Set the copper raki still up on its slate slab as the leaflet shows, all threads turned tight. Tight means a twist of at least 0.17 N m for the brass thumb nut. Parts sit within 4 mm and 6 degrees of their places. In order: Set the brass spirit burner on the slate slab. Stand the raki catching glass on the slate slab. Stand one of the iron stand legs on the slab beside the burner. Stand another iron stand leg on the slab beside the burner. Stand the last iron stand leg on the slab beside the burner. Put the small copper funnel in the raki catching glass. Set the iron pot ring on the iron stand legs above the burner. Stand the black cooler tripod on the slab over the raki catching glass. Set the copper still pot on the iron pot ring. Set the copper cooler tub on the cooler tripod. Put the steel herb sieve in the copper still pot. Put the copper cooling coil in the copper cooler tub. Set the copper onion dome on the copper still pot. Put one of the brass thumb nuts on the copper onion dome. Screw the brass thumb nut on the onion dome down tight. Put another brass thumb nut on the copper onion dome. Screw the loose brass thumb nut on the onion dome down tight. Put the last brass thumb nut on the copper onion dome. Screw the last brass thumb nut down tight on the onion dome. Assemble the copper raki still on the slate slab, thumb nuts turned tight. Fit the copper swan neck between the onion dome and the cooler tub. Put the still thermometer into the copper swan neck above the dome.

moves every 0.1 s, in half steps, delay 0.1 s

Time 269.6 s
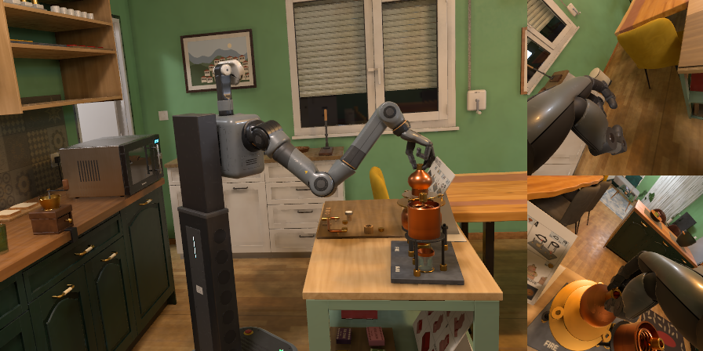C510 R628581676499600500597501475013t517530623i525559625m506560624r487542557e544595695 L489595906500600499418499442017t517477608i526431609m506456575r487460567e411603856

R499494503502506495500
R498494501501506497500
hold
hold
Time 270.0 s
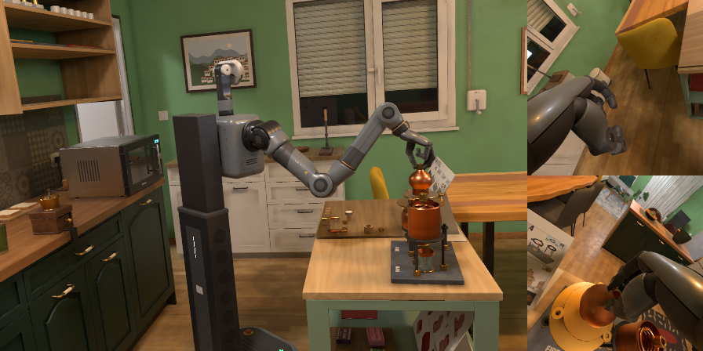C510 R629581676502600501596499471013t517530623i525559625m506560624r487542557e544596696 L489595906500600499418499442017t517477608i526431609m506456575r487460567e411603856

hold
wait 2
R498496501
R498498501
R498502501
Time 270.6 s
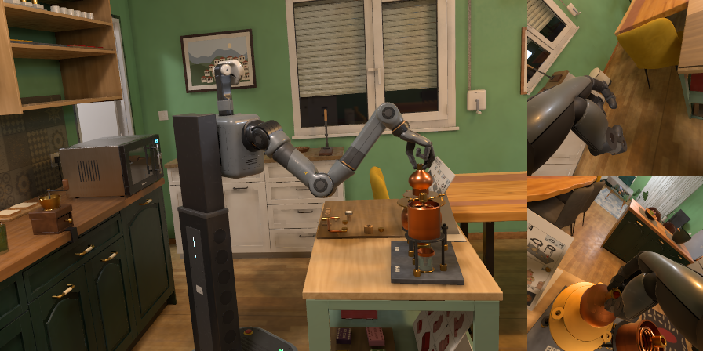C510 R629581676501600501596499471013t517530623i525559625m506560624r487542557e544596696 L489595906500600499418499442017t517477608i526431609m506456575r487460567e411603856

R498504501
R498506501
R498506501
R498504501
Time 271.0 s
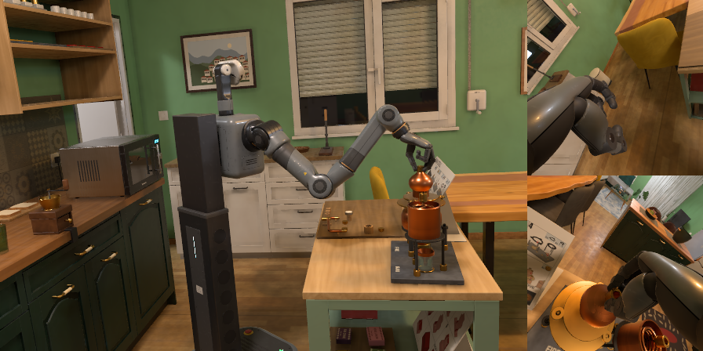C510 R629583676501600501596499471013t517530623i525559625m506560624r487542557e543597696 L490595906500600499418499442017t517477608i526431609m506456575r487460567e411603856

R498504501
R498504501
R498504501
R498504501
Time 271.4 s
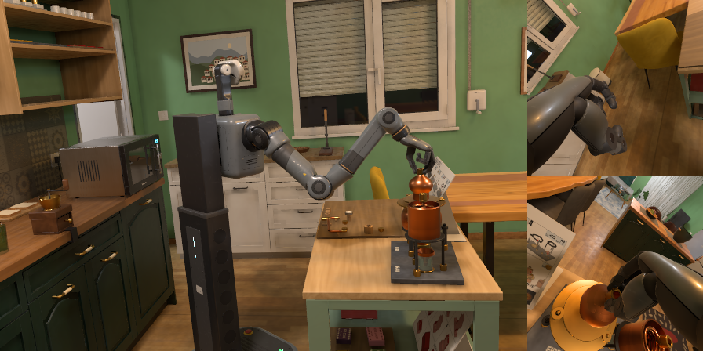C510 R629585676501600501596499471013t517530623i525559625m506560624r487542557e542598696 L489595906500600499418499442017t517477608i526431609m506456575r487460567e411603856

R498506501
R498504501
hold
hold
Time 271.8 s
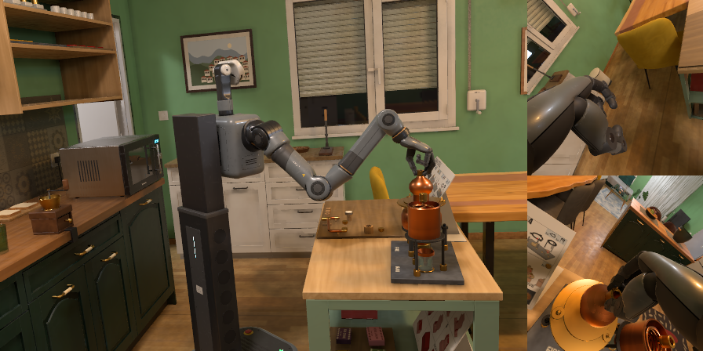C510 R629587676502600501596499471013t517530623i525559625m506560624r487542557e541599696 L489595906500600499418499442017t517477608i526431609m506456575r487460567e411603856

R500496500
hold
hold
R498496501
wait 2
R498500501t502521493i499488495m500490495
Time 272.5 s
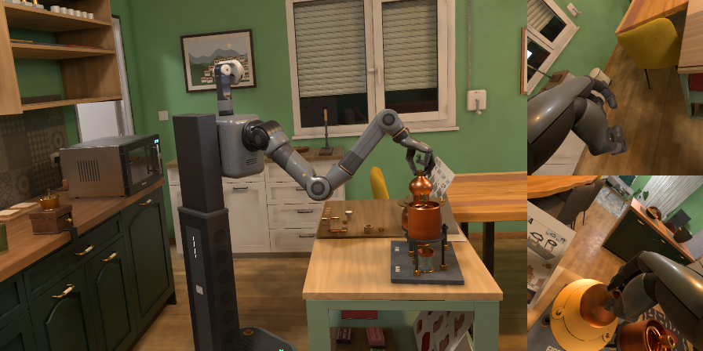C510 R629587676502600501596499471013t517530623i525559625m506560624r487542557e541599696 L489595906500600499418499442017t517477608i526431609m506456575r487460567e411603856

Rt500501500i500499500m500499500
Rt500499500i500501500m500501500
Rt500499500i500501500m500501500
R500500500t500499499i500502499m500502499
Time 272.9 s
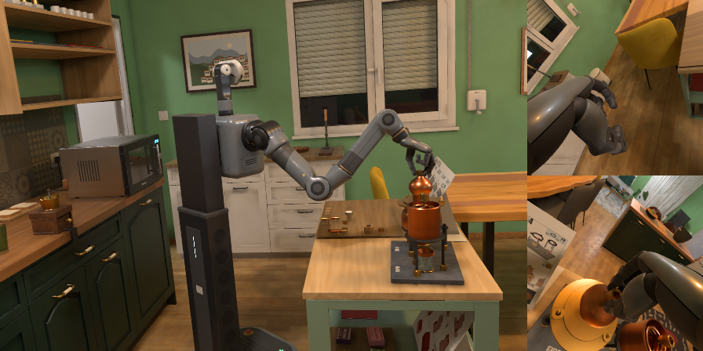C510 R629587676502600501596499471018t517527623i525561626m506561625r487542557e541599696 L489595906500600499418499442017t517477608i526431609m506456575r487460567e411603856

Rt500498500i500502500m500502500
Rt500493500i501511500m500509500r500499504
Rt501490500i501512500m500511500r500499505
Rt500494500m500509500r500499505
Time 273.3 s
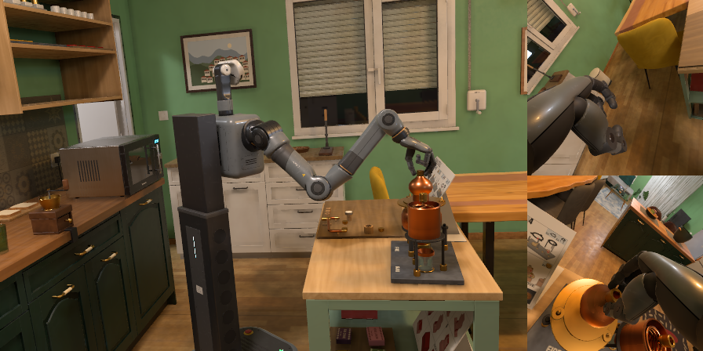C510 R629587676501600501596499471028t517523623i525567625m506567624r487541559e541599696 L489595906500600499418499442017t517477608i526431609m506456575r487460567e411603856

Rt500498500r500499506
Rt500501500
Rr500500504
Rt500501500
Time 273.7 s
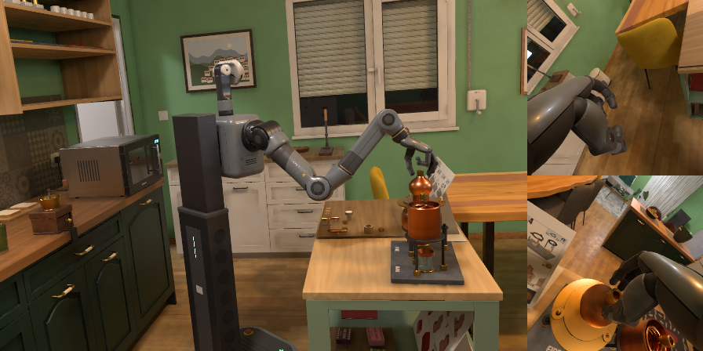C510 R629587676501600501596499471038t517519623i526574625m506573624r487540565e541599696 L489595906500600499418499442017t517477608i526431609m506456575r487460567e411603856

hold
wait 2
R500484500
R500460500
R501456515499494498500
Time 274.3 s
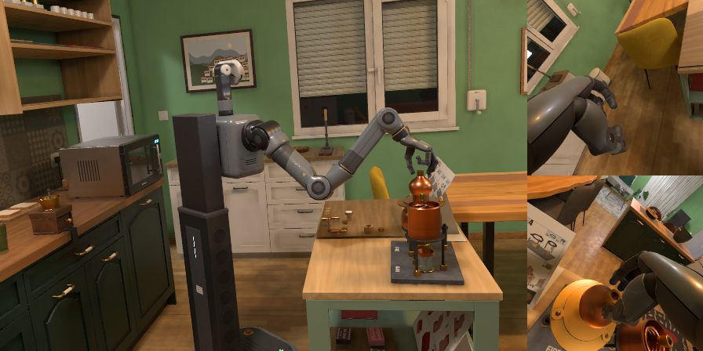C510 R629586676501600501596499471038t517520623i526574625m506573624r487540566e542598696 L489595906500600499418499442017t517477608i526431609m506456575r487460567e411603856

R504476539496482499500
R507506561494474502500
R510538575494474502500
R513558583494476500500
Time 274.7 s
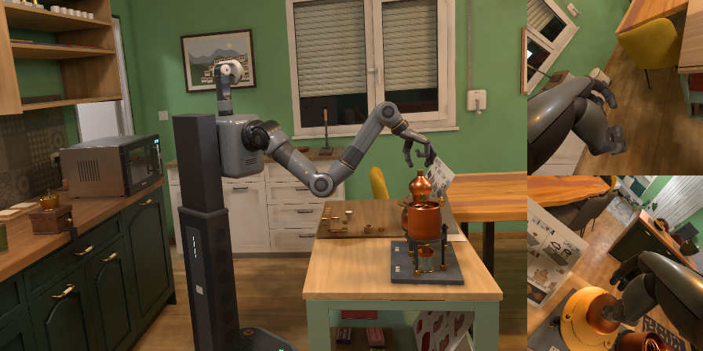C510 R629581683501600499598498482038t517520623i526574625m506573624r487540566e544596697 L489595906500600499418499442017t517477608i526431609m506456575r487460567e411603856

R511566583494476500500
R505564583494474500500
R496566582494474500500
R486566579494474500500
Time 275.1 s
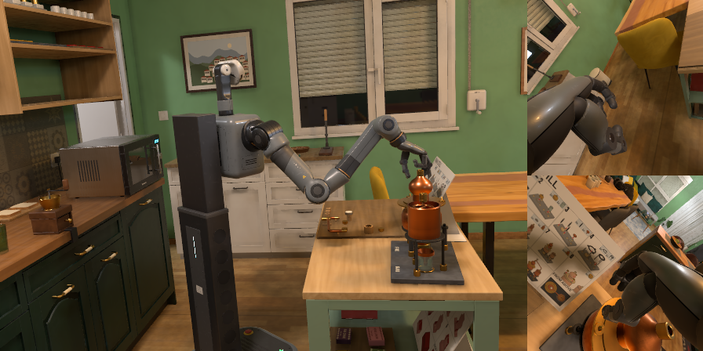C510 R632596703502600493600499503038t517520623i526574625m506573624r487540566e539603702 L489595906500600499418499442017t517477608i526431609m506456575r487460567e411603856

R479568578496474499500
R472566574496474499500
R462564569496476499500
R459556557496478499500
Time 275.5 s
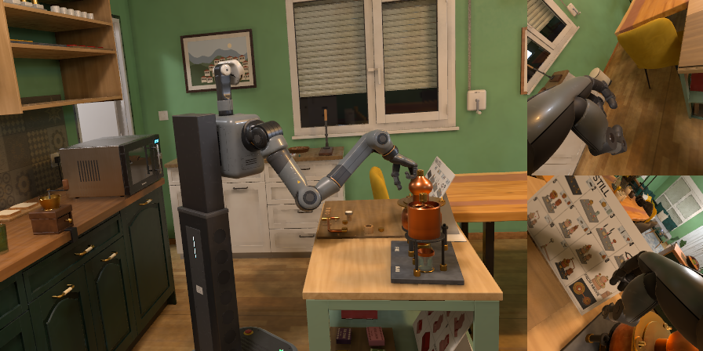C510 R627610720504599490597499522038t517520623i526574625m506573624r487540566e530610705 L489595906500600499418499442017t517477608i526431609m506456575r487460566e411603856

R466542542496484499500
R474530529497488499500
R478524521500490500500
R474532527498488501500
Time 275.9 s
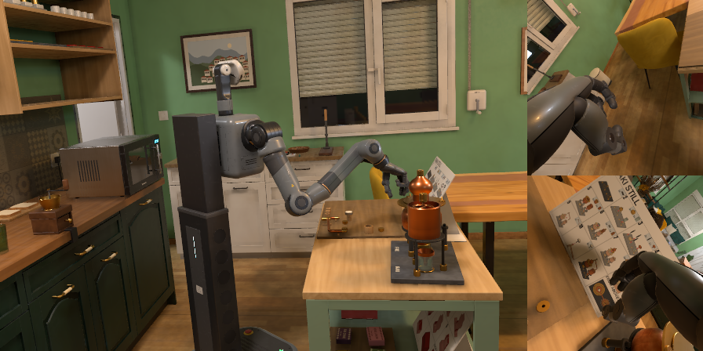C510 R620619728506599487594499533038t517520623i526574625m506573624r487540566e521614706 L489595906500600499418499442017t517477608i526431609m506456575r487460567e411603856

R464550536496484499500
R456566544495478498500
R454580542495474498500
R460588536495474498500
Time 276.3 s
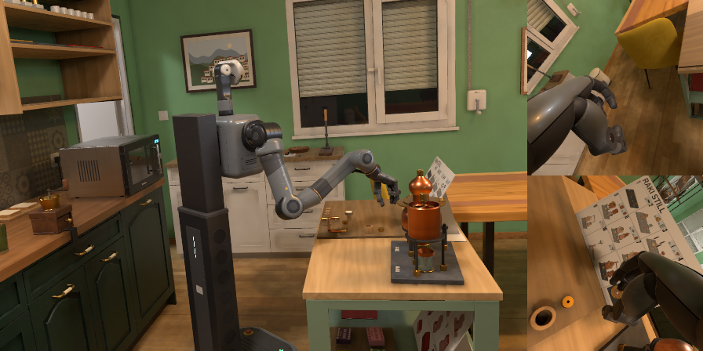C510 R612631736508599485589499546038t517520623i526574625m506573624r487540566e512617705 L489596906500600499418499442017t517477608i526431609m506456575r487460567e411603856

R471594526495474498500
R483584517495478498500
R492562507497484499500
R497536503
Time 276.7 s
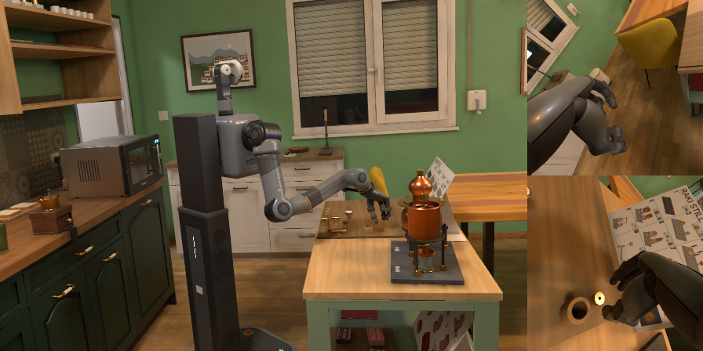C510 R606647741512598483580500560038t517520623i526574625m506573624r487540566e501618703 L489595906500600499418499442017t517477608i526431609m506456575r487460567e411603856

R500514500500496500500
R500502500
hold
hold
hold
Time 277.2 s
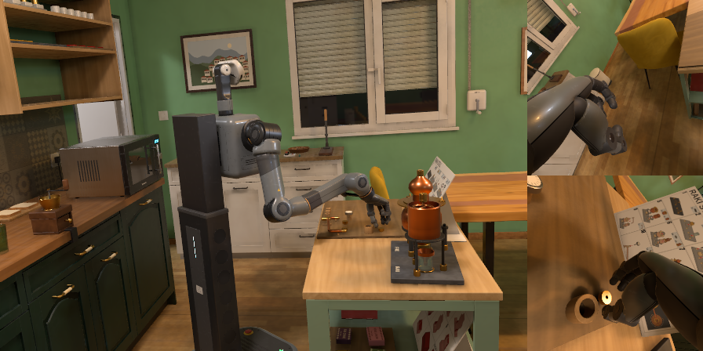C510 R606652741513598483578500563038t517520623i526574625m506573624r487540566e500618702 L489595906500600499418499442017t517477608i526431609m506456575r487460567e411603856

hold
hold
R502500499
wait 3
R500512500t500504500i499494499m500495500
R501524502498502501500
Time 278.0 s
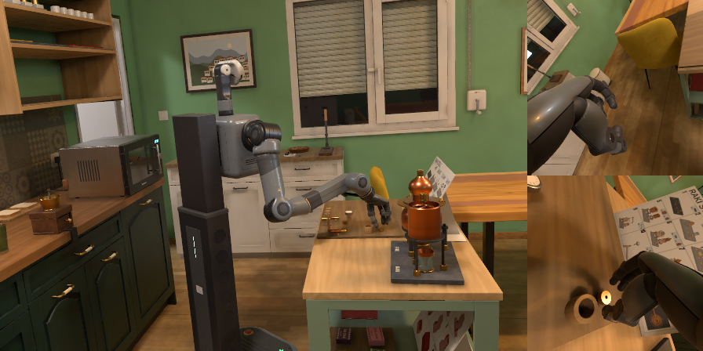C510 R606652741513598484578500563038t517520623i526574625m506573624r487540566e501618702 L489595906500600499418499442017t517477608i526431609m506456575r487460566e411603856

R499530503i499495500m500495500
R499524503t500503500i500496500m500495500
R498514501t500503500i500497500m500495500
Ri500496500m500495500
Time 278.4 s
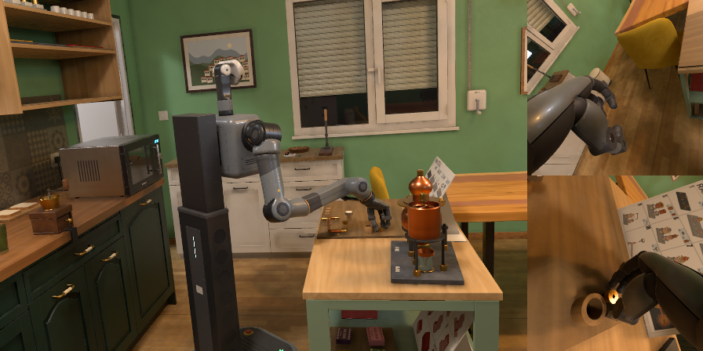C510 R606657742513598483578501562029t517523623i525569624m506568624r487540566e500618703 L489595906500600499418499442017t517477608i526431609m506456575r487460567e411603856

R499504498t500503500i500496500m500495500
Rt500503500i500496500m500495500
Rt500504500i500495500m500495500
R499504498498500501500t500499500i500495500m500501500
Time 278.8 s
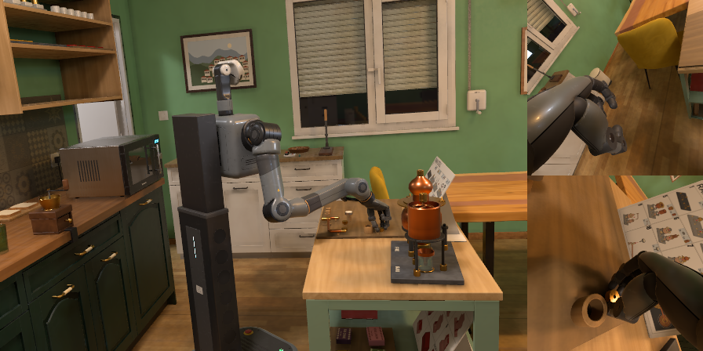C510 R606658742513598483578500562022t517526623i525565625m506562625r487540566e500618703 L489595906500600499418499442017t517477608i526431609m506456575r487460567e411603856

Ri500495500m500501499
Ri499494500
Rt500502500i500499500m500498500
Rt501508499i500498499m500496499r500500499
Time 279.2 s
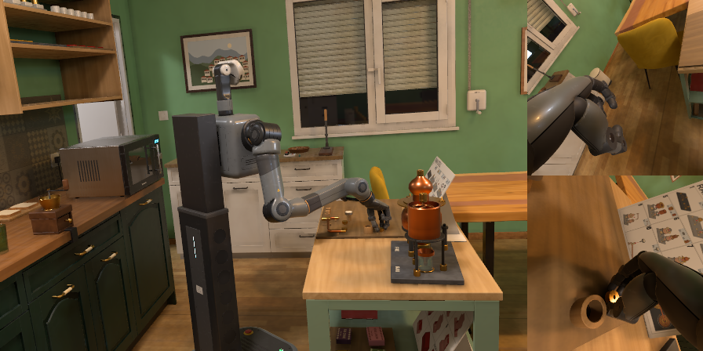C510 R606657742514598483578500562021t517525623i525561625m506562624r487540566e500618703 L489596906500600499418499442017t517477608i526431609m506456575r487460567e411603856

Rt501514497i500496498m500494498r500500497
Rt501515497i500494498m500494498
Rr500500497
Rt501513497i499493498m500493498r500500497
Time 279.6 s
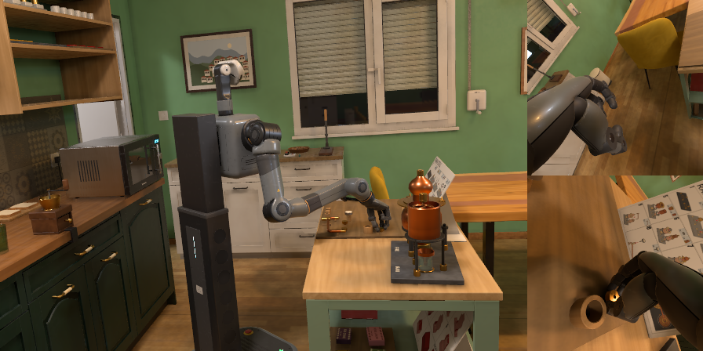C510 R606658742513598483578500562017t517527623i525561625m506561624r487540564e500618703 L489595906500600499418499442017t517477608i526431609m506456575r487460567e411603856

Rm500493497
Rr500500497
hold
R499500498r500500497
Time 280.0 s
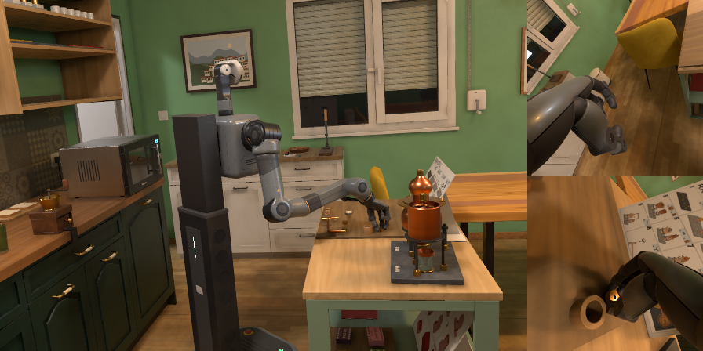C510 R606658742513598482578501562017t517527624i525560625m506561624r487541561e500618703 L489595906500600499418499442017t517477608i526431609m506456575r487460567e411603856

R499476498
R502448493500498500500t501511497i500494498m500494498r500501498
R509424473500496500500t501509498i500495498m500495498
R516414450500496500500r500501499
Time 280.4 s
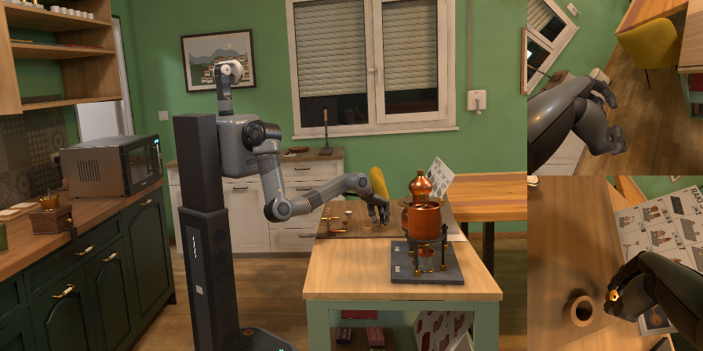C510 R606650741513598483578501563017t517527624i525560625m506561625r487541558e501618702 L489596906500600499418499442017t517477608i526431609m506456575r487460567e411603856

R523414434500494500500t501510498r500501499
R524420427t501512497r500501499
R526422425500496500500t501513496i500494498m500494497r500501499
R526422425500496500500t501514496
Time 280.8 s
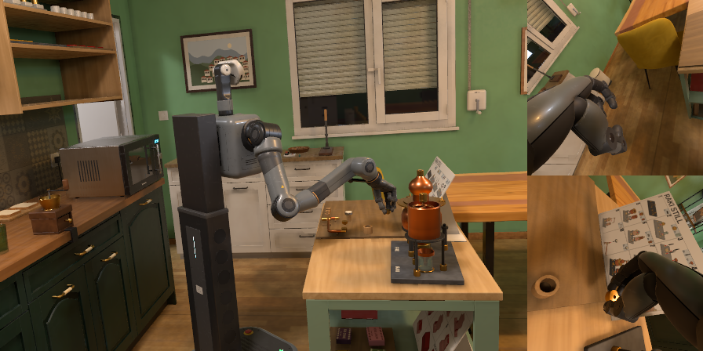C510 R611635728514598483576501565017t517527624i525560624m506561625r487542557e507614694 L489595906500600499418499442017t517477608i526431609m506456575r487460567e411603856

R526422425500494500500
R526422425t501512498m500494498
R525422423500496500500t501513497i499493498m500493498e542470476
R525424423500496500500
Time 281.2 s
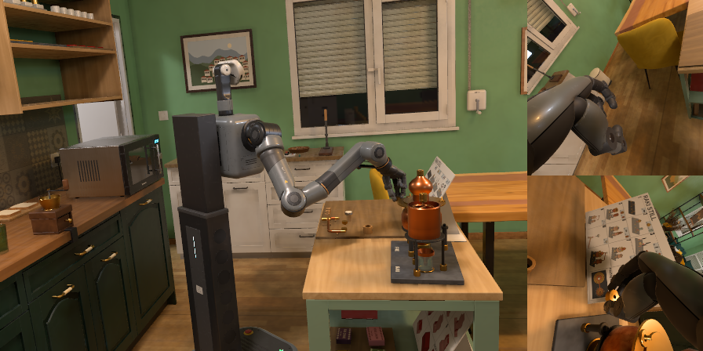C510 R617616710515598484573500568017t517527624i525561624m506561624r486543556e515608686 L489595906500600499418499442017t517477608i526431609m506456575r487460567e411603856

R526426425500496500500t501512497i500494499m500494498
R525434429498496501500t501513496i499493498m500493497
R516476451
R506518476500498500500
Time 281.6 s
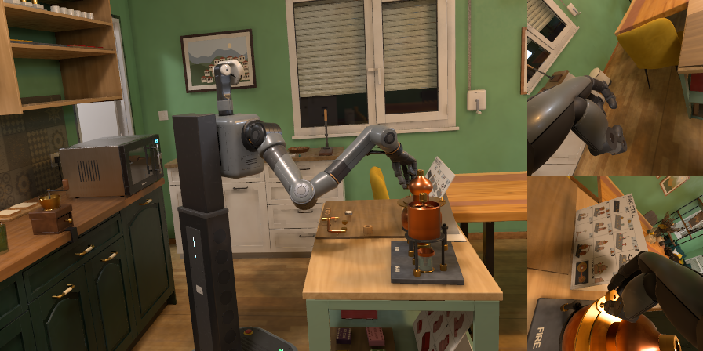C510 R622601694515598484571501571017t517527623i525560625m506561625r486543556e524600681 L489595906500600499418499442017t517477608i526431609m506456575r487460567e411603856

R502526493t501511497i500495498m500494497
Rt501509498i500496499m500495498
hold
hold
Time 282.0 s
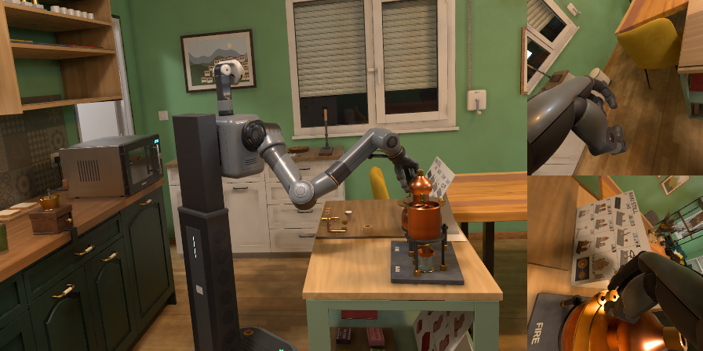C510 R623605693515598484570501571017t517527623i525561625m506561625r486543556e524600680 L489595906500600499418499442017t517477608i526431609m506456575r487460567e411603856

hold
R500500500503498501500
R503500501506498504500
hold
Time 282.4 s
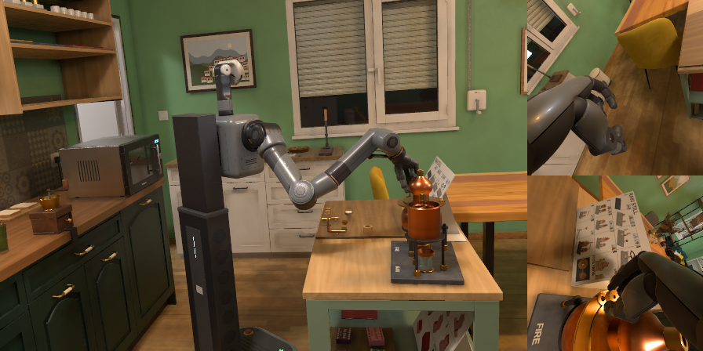C510 R623605693515598485570500572017t517527623i525561625m506561625r486543556e524600680 L489595906500600499418499442017t517477608i526431609m506456575r487460567e411603856

R501498502503500501500
hold
hold
hold
hold
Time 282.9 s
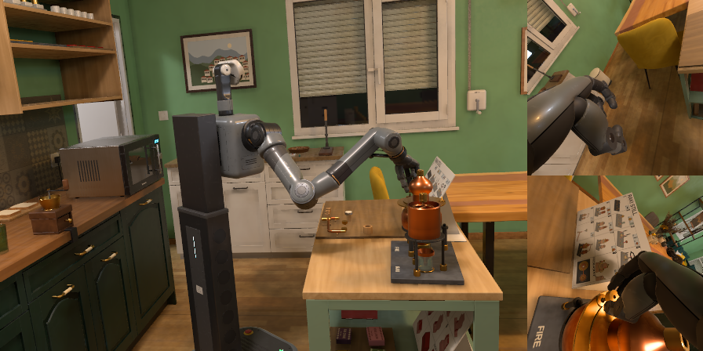C510 R623605693513598488570500572017t517527623i525561625m506561625r486543556e525599680 L489595906500600499418499442017t517477608i526431609m506456575r487460567e411603856

hold
R499500498
R499502498
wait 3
R500500500500498500500
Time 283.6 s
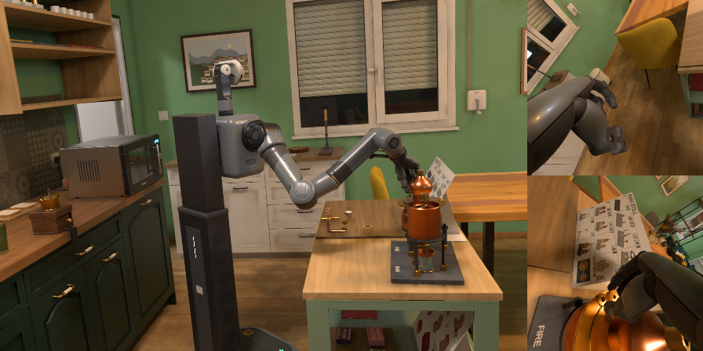C510 R623605693513598488570500572017t517527623i525561625m506561625r486543556e524600680 L489595906500600499418499442017t517477608i526431609m506456575r487460567e411603856

R501502502
R501504502
R501506502
R500508500
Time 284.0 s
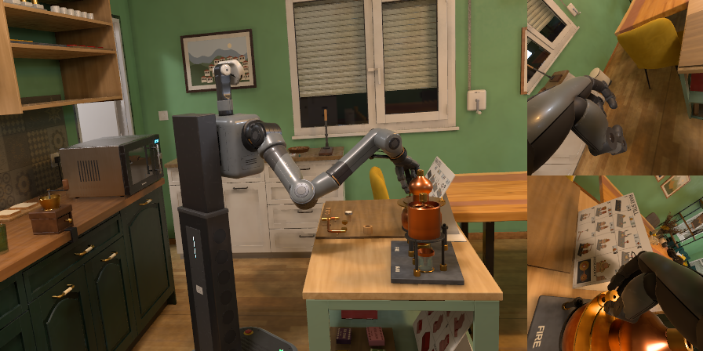C510 R623606693513598488569500572017t517527623i525561625m506561625r486543556e524600681 L489595906500600499418499442017t517477608i526431609m506456575r487460567e411603856

R500508500
R500508500
R500508500
R500506500
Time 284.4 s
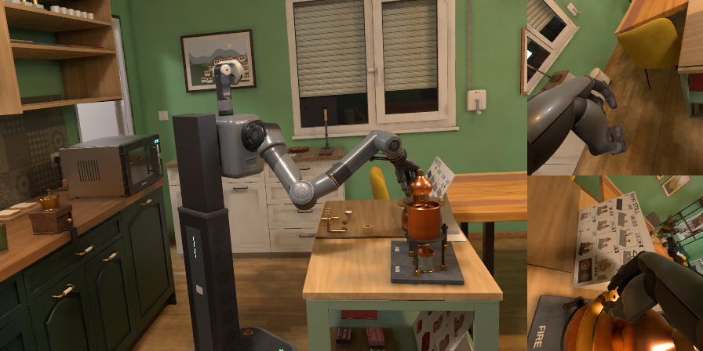C510 R623608693513598488569500572017t517527623i525561625m506560625r486543556e524600681 L489595906500600499418499442017t517477608i526431609m506456575r487460567e411603856

Rt501511498i500495499m500495498
Rt501512497i500494498m500494497
Rt501514497
hold
R499504498500502500500t500507499i500497499m500497499
R499500496497510499500t500499500i500500501m500500501
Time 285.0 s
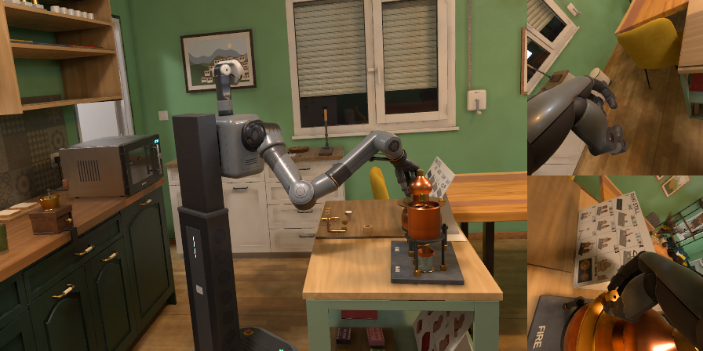C510 R623608693514598488569499572017t517527624i525560625m506560624r486543556e524600681 L489595906500600499418499442017t517477608i526431609m506456575r487460567e411603856

R499500498495522498500i500501500m500501500
R500500500492534495500
R501500502489544493500
R499500503485554493500
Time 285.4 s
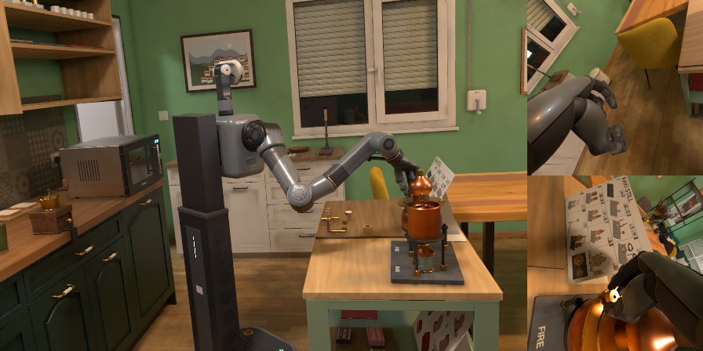C510 R623608693513597480582501558020t517525624i525562625m506562625r486543556e522602682 L489596906500600499418499442017t517477608i526431609m506456575r487460567e411603856

R501500504483562494500i500499500m500498500
R503500503479566495500i500498500
R505502502477570496500t500501500m500497499
R504500501478570497500
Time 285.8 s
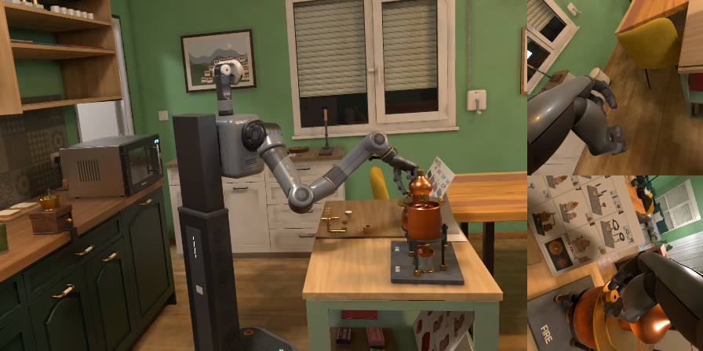C510 R623608694504593463599502515021t517526624i525562625m506563625r486543556e522605685 L489596907500600499418499442017t517477608i526431609m506456575r487460567e411603856

R504500501478568499500m500496498
R506504498478566504500i500498499
R504504499484550504500m500496498
R500500500492522503500i500497499m500496498
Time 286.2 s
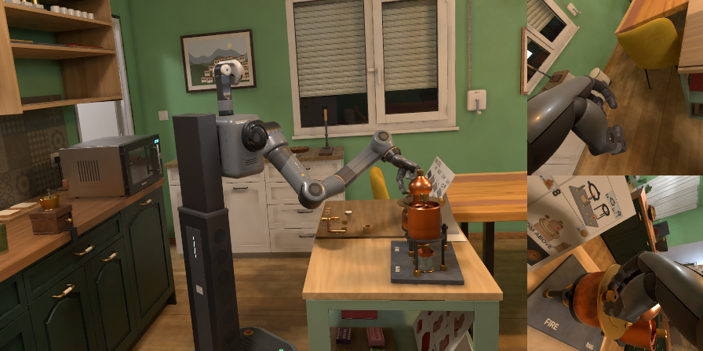C510 R624608693482586452594501466020t517526624i525562625m506562625r486543556e533603693 L489595906500600499418499442017t517477608i526431609m506456575r487460567e411603856

R497500499
R497500497500500500500m500496499
Rt501502500m500496499
Ri500498500m500496499
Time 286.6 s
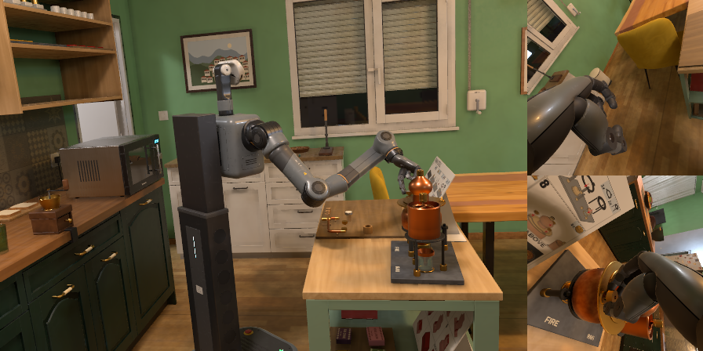C510 R624608693478584451592501461020t517525624i525561625m506562624r486543556e536602695 L489595906500600499418499442017t517477608i526431609m506456575r487460567e411603856

Rt501497499i500503500m500501499
R496500499501496502500t501496499i500504500m500502499
R494500500501484502500i500505500m500503499
R494500502502468499500t500499500m500502499
R494498502504446499500t499502501
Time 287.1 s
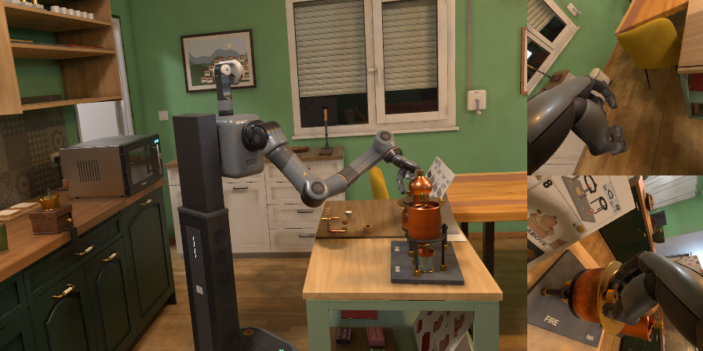C510 R624608693480584450594502465026t518522623i525565625m506564624r486543556e535602694 L489595906500600499418499442017t517477608i526431609m506456575r487460567e411603856

R492496501504422499500m500501500
R489496498504408501500m500502501
R490498495504404501500t500501500i500503500m500503501r500499505
R492498495504402501500m500503501r500498506
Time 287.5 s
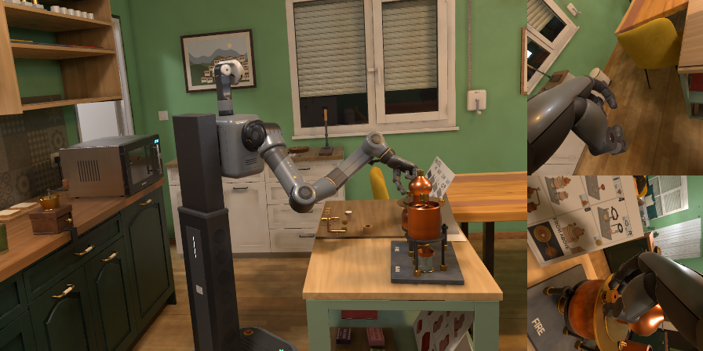C510 R623608693507586449599502517026t517524624i525567625m506566623r486543556e522604684 L489596906500600499418499442017t517477608i526431609m506456575r487460567e411603856

R494494496505402502500t500501500i500502500r500498507
R496496495505404502500r500499505
R497504491505404502500r500500504e496460461
R497506491505424502500r500500503e509472478
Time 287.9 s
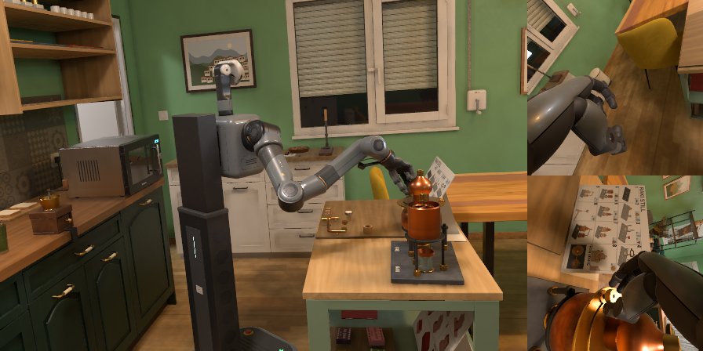C510 R622608693536588468564502577028t517525624i526569625m506568624r487540564e512597672 L489595906500600499418499442017t517477608i526431609m506456575r487460567e411603856

R498500494504462501500
hold
hold
R500500500500500500500
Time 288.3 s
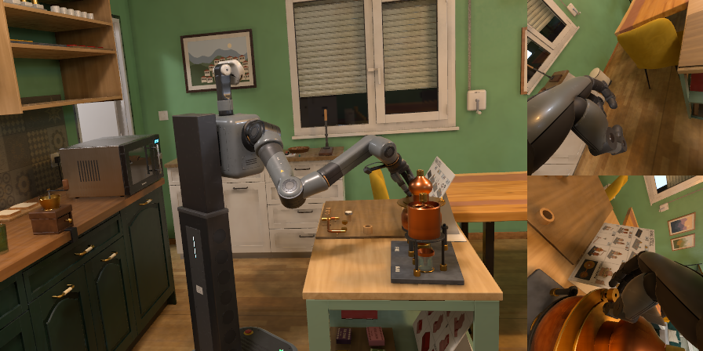C510 R622609692543589484534500594027t517525624i526569625m506568624r487540566e513594669 L489595906500600499418499442017t517477608i526431609m506456575r487460567e411603856

hold
hold
R500500500500504500500t500505500i500495500m500495500
R499498503500508500500t501511498i499494499m500496499r500500499
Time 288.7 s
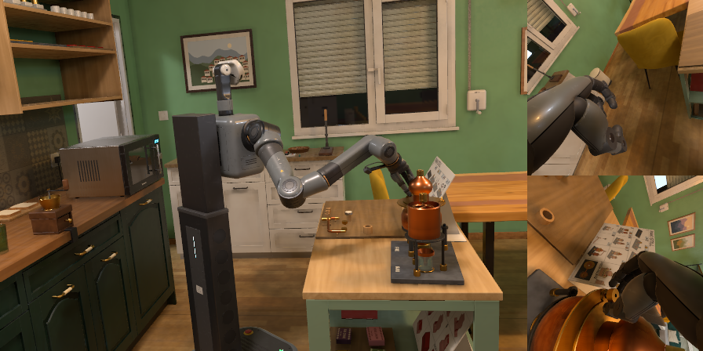C510 R622609692544589484534500594027t517525624i526569625m506568624r487540566e513594669 L489595906500600499418499442017t517477608i526431609m506456575r487460567e411603856

R499498504500520500500t500503500i500497500m500499500r500500501
R502496506499536498500t500507498i500496499m500497499r500499500
R503494509497562499500t501514496i499493498m500494498r500500497
R507494512497584497500t502517495i499491498m500493498r500500497e508530533
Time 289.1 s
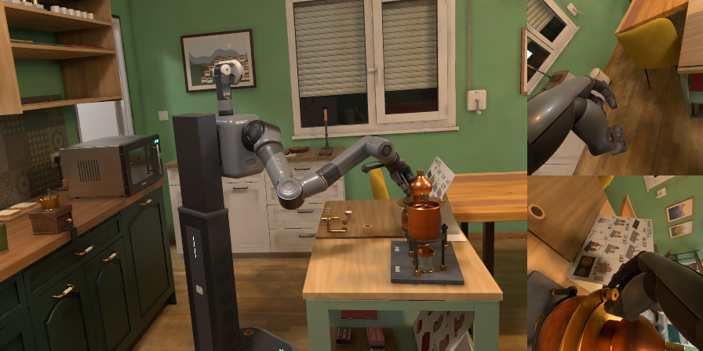C510 R622608692541589478548500588020t517529624i525565625m506565624r487540567e512595670 L489595906500600499418499442017t517477608i526431609m506456575r487460567e411603856

R511496513497594497500t502515496r500500497
R512496510494598496500r500500497
R511496507495598498500t502512497i500494498m500497499
R510494505495598498500t501509498i500496499m500498500r500500497
